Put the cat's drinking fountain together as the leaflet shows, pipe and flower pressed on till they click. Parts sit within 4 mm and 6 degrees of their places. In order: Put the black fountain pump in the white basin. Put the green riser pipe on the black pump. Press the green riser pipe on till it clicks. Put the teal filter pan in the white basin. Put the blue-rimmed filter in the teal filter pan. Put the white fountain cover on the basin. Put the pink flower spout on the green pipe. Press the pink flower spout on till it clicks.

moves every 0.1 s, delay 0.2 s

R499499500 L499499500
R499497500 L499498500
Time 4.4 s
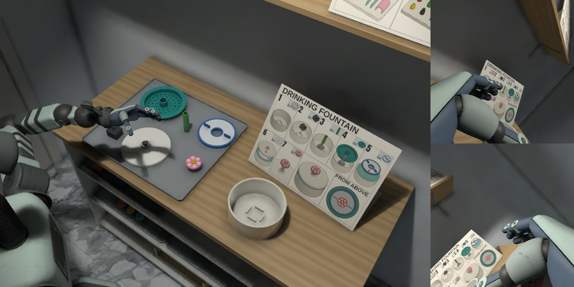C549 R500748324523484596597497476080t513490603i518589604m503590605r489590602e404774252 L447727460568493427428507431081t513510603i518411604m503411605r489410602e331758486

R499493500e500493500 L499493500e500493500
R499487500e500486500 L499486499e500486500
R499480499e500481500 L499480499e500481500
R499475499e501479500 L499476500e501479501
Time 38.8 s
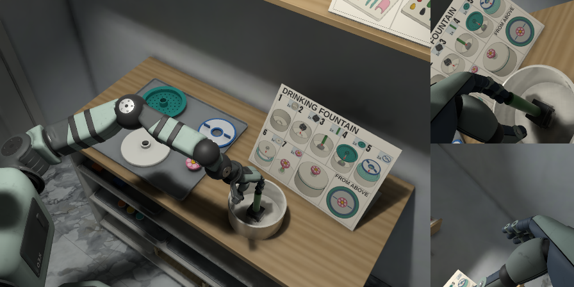C549 R483712287547484587588497452080t513490603i518589604m503590605r489590602e372738243 L524758422503600497416501446045t512489605i520433605m506430607r492466555e445691440

L471498545493490494500
L470499546493490493500e468507549
L469500546494490493500e464512547
L468501546494490493500e460511542
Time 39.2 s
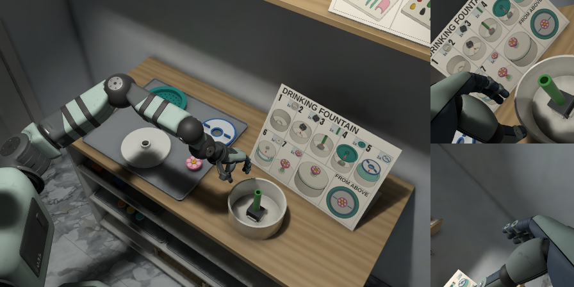C549 R482712288547484587588497452080t513490603i518589604m503590605r489590602e371738243 L514753436511599489422502437044t512489605i520433605m505432606r492466555e435688458

L469501546493490494500e458511537
L470501546493490494500e458514532
L469502545494490494500
L469503545495490494500
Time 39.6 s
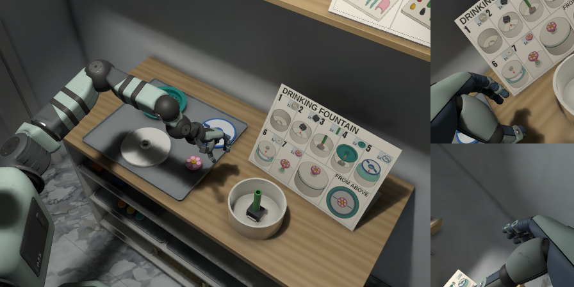C549 R482712288547484587588497452080t513490603i518589604m503590605r489590602e371738243 L501754456524595482433503426044t512489605i520433605m505432606r492466555e417693477

L469503545496490495500
L468504545496490496500
L468505544496489496500
L469506543497490496500
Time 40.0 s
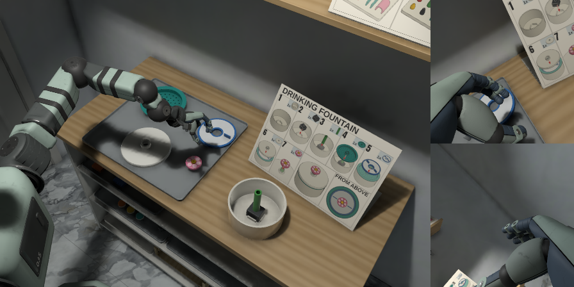C549 R482712288547484587588497452080t513490603i518589604m503590605r489590602e371738243 L488755476535591480446502416044t512489605i520433605m505432606r492466555e396701487

L469506544498490497500
L469506543498490497500
L469507543499490497500
L469509543499490498500
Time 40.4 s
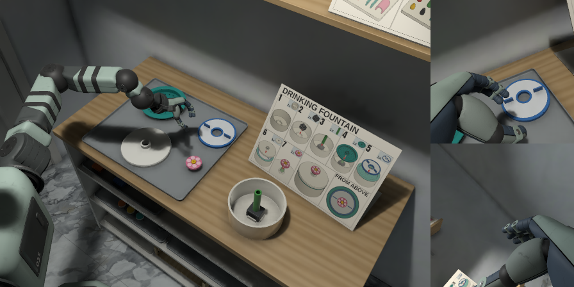C549 R482712288547484587588497452080t513490603i518589604m503590605r489590602e371738243 L474757495544588481460501408044t512489605i520433605m505432606r492466555e377710490

L469509542499490499500
L469509542500490500500
L469510542500489500500
L469510541500489499500e483506495
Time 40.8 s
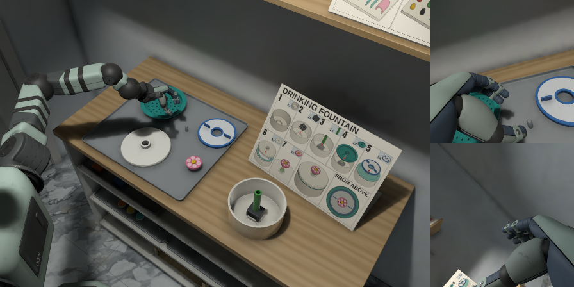C549 R482712288547484587588497452080t513490603i518589604m503590605r489590602e372738243 L461761514549586487474500403044t512489605i520433605m505432606r492466555e364717489

L470510541501490499500e486502496
L470512541501490500500e490502497
L474516539500491500500
L480518535500492499500
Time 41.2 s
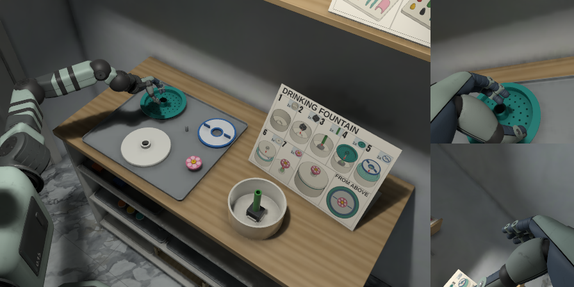C549 R482712288547484587588497452080t513490603i518589604m503590605r489590602e372738243 L448765533551586495490500401044t512489605i520433605m505432606r492466555e356720487

L490518524500494500500
L498516513500496500500
L501510505
hold
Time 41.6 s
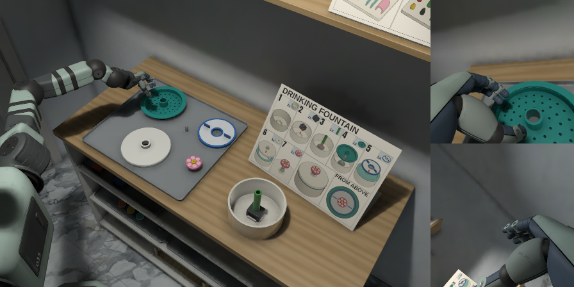C549 R482711288547484587588497452080t513490603i518589604m503590605r489590602e372738243 L439773548551586500502499400044t512489605i520433605m505432606r492466555e356720487

hold
hold
hold
hold
L500499498
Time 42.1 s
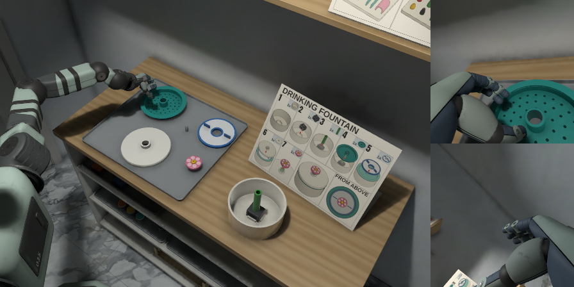C549 R482712288547484587588497452080t513490603i518589604m503590605r489590602e372738243 L439776550552586501503499400044t512489605i520433605m505432606r492466555e358720487

hold
L500499499
L500499499
hold
L500501499t500502500i500498500m500499500
L505508499
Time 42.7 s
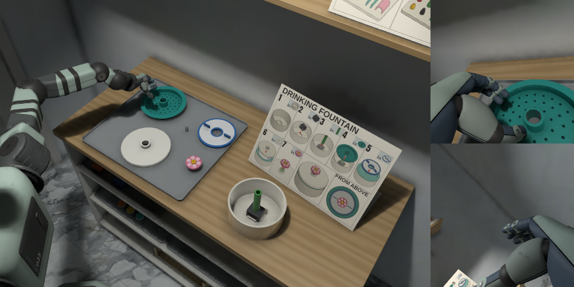C549 R482712288547484587588497452080t513490603i518589604m503590605r489590602e372738243 L440776549552586501503499400044t512489605i520433605m505432606r492466555e358720487

L510516500t500501500
L513521500
L513521500
L510517500
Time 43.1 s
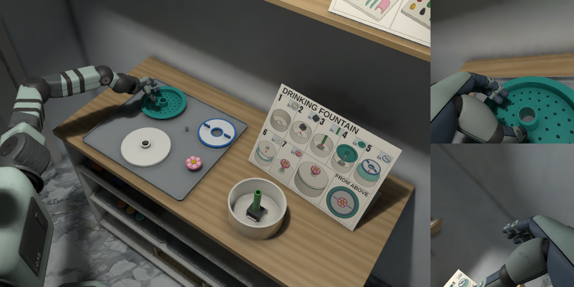C549 R482712288547484587588497452080t513490603i518589604m503590605r489590602e372738243 L443781549552586501503499400047t512490605i520431605m505431606r492466555e361719488

L507511500501500500500
L503505499
hold
hold
